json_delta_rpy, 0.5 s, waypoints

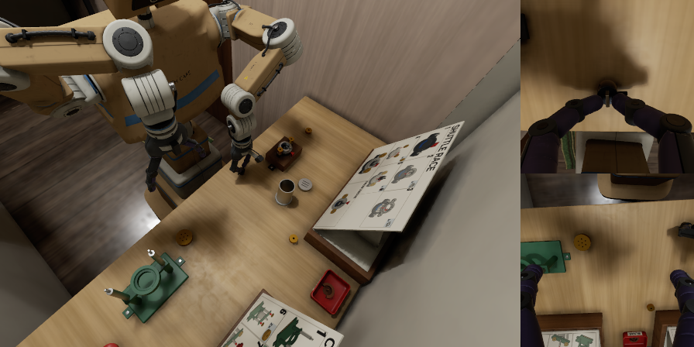R 368 -177 285, 0 0 -100, 0 100 0, 126, tips 0 -74 146, 0 74 147. L 347 51 38, 0 0 -100, 14 -99 0, 8, tips 0 13 144, 0 -12 144. Base. Camera 736 -299 832, -35 41 -85, 70 71 6

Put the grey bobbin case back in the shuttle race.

{"right": {"position": {"x": 0.2, "y": 0.0, "z": 0.0}}, "left": {"position": {"x": 0.0, "y": -0.3, "z": 0.2}, "rotation": {"roll": -0.1, "pitch": -0.1, "yaw": -0.2}, "grip": 0.10, "thumb": {"thumb_x": 0.0, "thumb_y": 0.3, "thumb_z": 1.3}, "index": {"index_x": 0.0, "index_y": -0.1, "index_z": 2.2}}}
